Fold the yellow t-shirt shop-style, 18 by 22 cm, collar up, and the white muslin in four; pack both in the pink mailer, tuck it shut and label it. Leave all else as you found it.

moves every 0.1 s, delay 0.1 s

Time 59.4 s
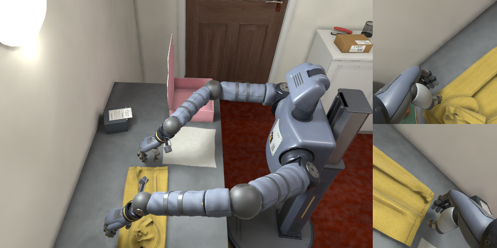C545 R459755446500600500400500494025t515527624i521567625m504567625r487568622l472570609e530709514 L441749365501600500600499494026t515473624i521433625m504433625r488432622l472431609e539677348

R500493502 L500495500
hold
hold
L500500500
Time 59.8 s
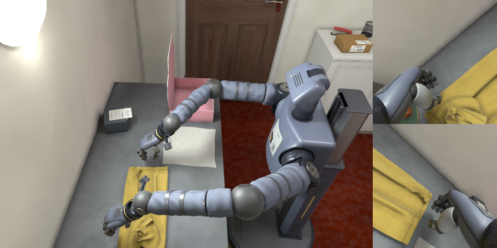C545 R459753447500600500400500494025t515527624i521567625m504567625r487568622l472570609e530708515 L441747364500600500600500493026t515473624i521433625m504433625r488432622l472431609e540676348

hold
R500498499500498501500t500499500i500501500m500501500 L504499500500502500500t500501500m500499500l500499500
R500495497500495501500 L510497499500506500500
R499493495500493500500m500501500r500501500l501501500 L517496497500509500500i500499500r500499500
